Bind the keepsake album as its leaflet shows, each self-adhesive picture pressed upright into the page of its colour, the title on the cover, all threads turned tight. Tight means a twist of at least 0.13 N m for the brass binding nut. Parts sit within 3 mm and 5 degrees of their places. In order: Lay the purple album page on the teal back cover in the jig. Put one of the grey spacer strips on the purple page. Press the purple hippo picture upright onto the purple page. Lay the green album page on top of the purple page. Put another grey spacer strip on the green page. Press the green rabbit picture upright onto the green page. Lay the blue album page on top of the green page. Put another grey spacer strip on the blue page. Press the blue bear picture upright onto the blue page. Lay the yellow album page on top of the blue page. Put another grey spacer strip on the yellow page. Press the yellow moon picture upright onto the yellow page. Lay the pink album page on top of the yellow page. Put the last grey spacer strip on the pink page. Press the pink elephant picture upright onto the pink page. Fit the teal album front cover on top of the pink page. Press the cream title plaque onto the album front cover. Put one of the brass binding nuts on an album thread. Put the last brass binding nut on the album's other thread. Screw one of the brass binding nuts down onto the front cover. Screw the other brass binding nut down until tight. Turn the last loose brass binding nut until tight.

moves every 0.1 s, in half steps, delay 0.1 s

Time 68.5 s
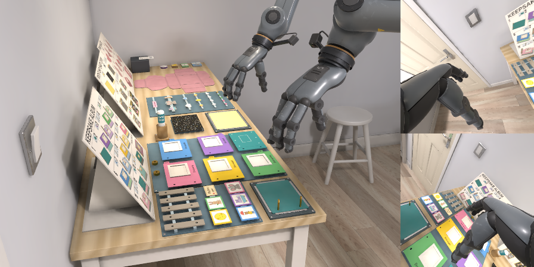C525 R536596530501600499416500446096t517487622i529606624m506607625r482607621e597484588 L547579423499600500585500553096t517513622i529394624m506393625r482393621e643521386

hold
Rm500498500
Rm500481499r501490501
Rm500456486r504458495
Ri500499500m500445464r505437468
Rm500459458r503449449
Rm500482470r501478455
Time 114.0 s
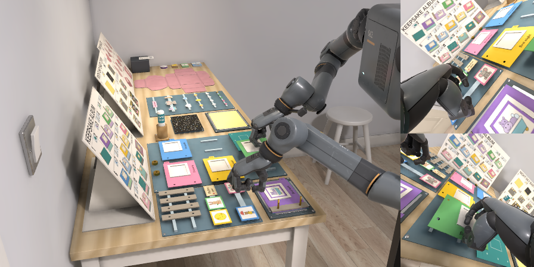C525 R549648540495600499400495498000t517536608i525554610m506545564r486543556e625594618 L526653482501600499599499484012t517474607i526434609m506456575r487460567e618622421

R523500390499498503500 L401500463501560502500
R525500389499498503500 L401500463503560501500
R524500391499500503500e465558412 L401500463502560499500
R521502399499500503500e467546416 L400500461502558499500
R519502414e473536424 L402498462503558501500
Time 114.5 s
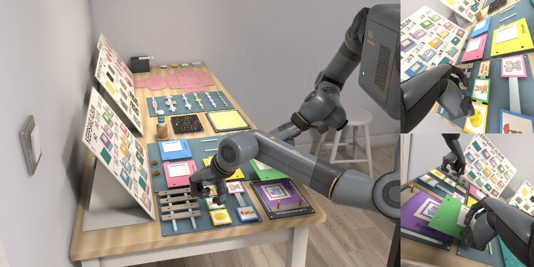C525 R556648510492600498400492498000t517536608i525554610m506545564r486543556e615614597 L500653473501600499574499433012t517474607i526434609m506456575r487460567e593609410

R513500439 L414500468503552501500
R509498463498500501500 L431502475501542502500
R506500484 L453506485500528500500
L472510491500518500500
hold
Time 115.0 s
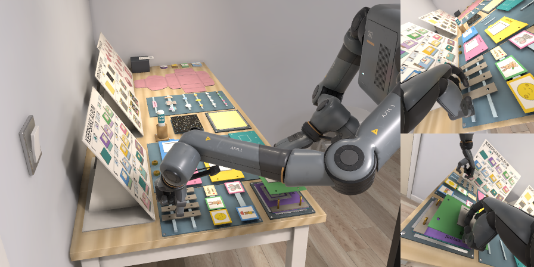C525 R559648496491600498400491498000t517536608i525554610m506545564r486543556e611620583 L479653465501600500540500408012t517474607i526434609m506456575r487460567e570595418

L496502497
hold
hold
R500502491 L499506503
R503504483 L497510504
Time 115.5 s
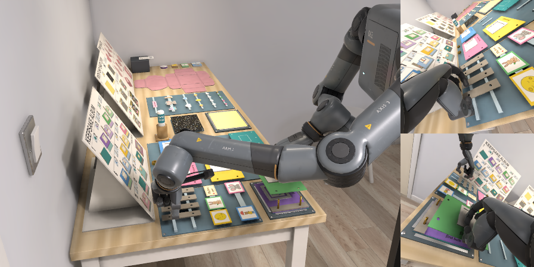C525 R559648496491600498400491498000t517536608i525554610m506545564r486543556e611620583 L477654465500600500537500407012t517474607i526434609m506456575r487460567e568594420

R506504480 L495514504499502503500
R504504480502498499500 L496516502
R502506486 L498516501500500500500
R503506492 L498512501
R503506496 L500510500
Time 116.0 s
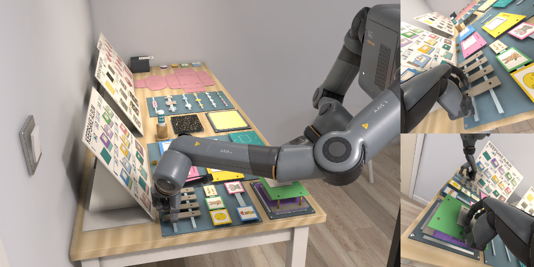C525 R560649491491600499400491497000t517536608i525554610m506545564r486543556e610621579 L476658465499600500536500407012t517474607i526434609m506456575r487460567e567594422

R500508500 L501506502
R500512500
R500512500
hold
Li500500501
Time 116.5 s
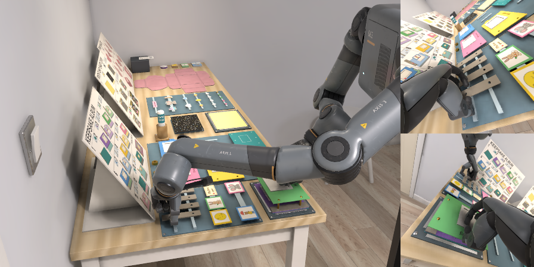C525 R560652491491600499400491497000t517536608i525554610m506545564r486543556e611621579 L476659466500600500536500407012t517474607i526434608m506456575r487460567e567595423

R500500500
hold
R500502500 Lt500497500i500502500
R500508500 Lt500495500i499505500
R500514500
R500520500 Li499505500
R501522502 Lt501499499i500504498r500500499
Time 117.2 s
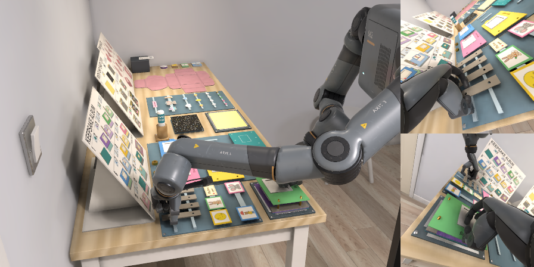C525 R560654491491600498400491497000t517536608i525554610m506545564r486543556e611621579 L476659466500600500536500407007t517470608i525438609m506456575r487460567e567595423

R501518502e497496504 Lt502490495i499511493m500500497r500500497
R500512500t505518490i499483487 L500500500t503481490i499518488
Rt501507497i499493496 L500490500t503478489i498520487m500500497r500500497
Rt500499500i500501500 L502476499t504476487i499521486m500500497r500500497
Rt500498500 L513458500i498522486m500500497r500500497
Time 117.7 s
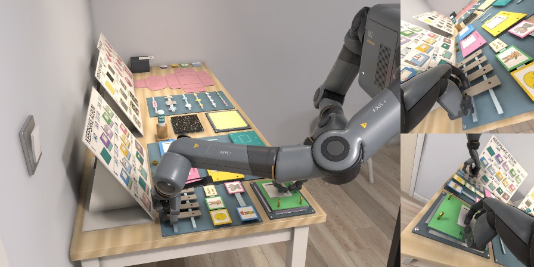C525 R560658491491600499400491497000t517536608i525554610m506545564r486543556e611621580 L476659466500600500536500407007t517471608i525439609m506456572r487460564e567594423

Rt500497500i500503500 L530450503i498521486m500500497r500500497
R502488499t500496500i500505500m500500502r500499502 L554462507m500500497r500500497
R498476501t500496499i500506499m500499505r500499505 L578480510
R487472510t500498499m500499507r500497506 L595492513m500500497r500499497
R474476524m500499507r500498506 L602496514
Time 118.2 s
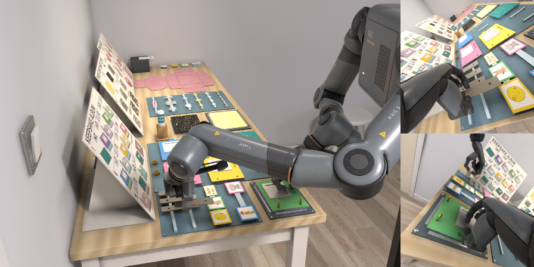C525 R560655491492600498400491497003t517532608i525559610m506544566r487542558e611621580 L487649467499600499536500407007t517471609i525440609m506456567r487460559e577597411

R454484544m500500505r500499505 L604500515501500497500m500500497
R438494560m500500504r500500504 L606500514m500499498r500499499
R427500570501502497500e484472550 L606500514
R421500575e482468551 L604500515501498497500
R417498577e486466549 L604502515
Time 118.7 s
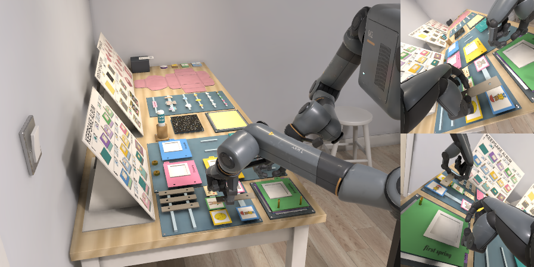C525 R544652505493600499400493497004t517531607i525561609m506543575r487540566e607614591 L519649471499600500537500407007t517471609i525440609m506455564r487458557e601602396

R420498578500500500500e486466544 L604502515
R420498578 L595500513
R419498576500500500500 L580500511
R417500577501500497500 L556500507
R417498577 L533500504
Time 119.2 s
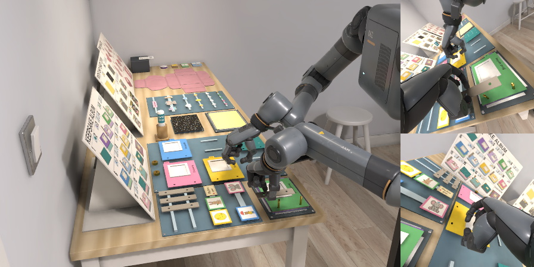C525 R524652524493600499400493497004t517531607i525561609m506543575r487540566e604607600 L542649474500600500538500407007t517471609i525440609m506455564r487458557e615601391

R420498578e478466524 L514500502
R420498578
R419500576500500500500
R419500576 Lt505475485i499521487r500499500
R419498576
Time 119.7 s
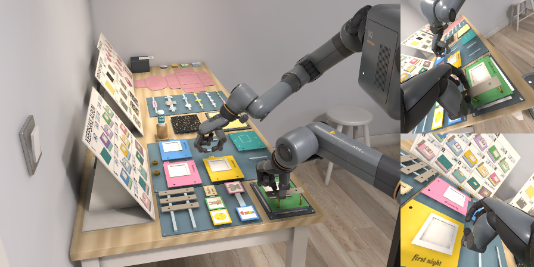C525 R502652545495600500400495497004t517531607i525561609m506543575r487540566e598599605 L546649474500600500537500407007t517471609i525440609m506455564r487458557e618601390

R421498575500502500500
R427500570501502497500
R438502560
R456506543
R474510525 Li498522484
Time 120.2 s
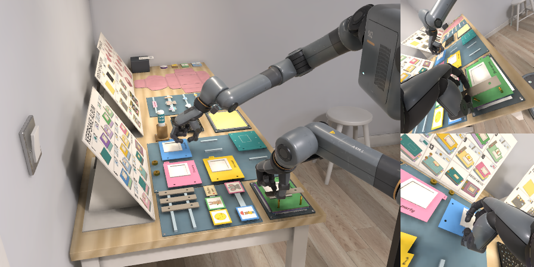C525 R481653564497600500400497497004t517531607i525561609m506543575r487540567e588593603 L546649474500600500537500407007t517470608i525439611m506455564r486457557e618601390

R488508512
hold
hold
hold
R501506497 L507502497
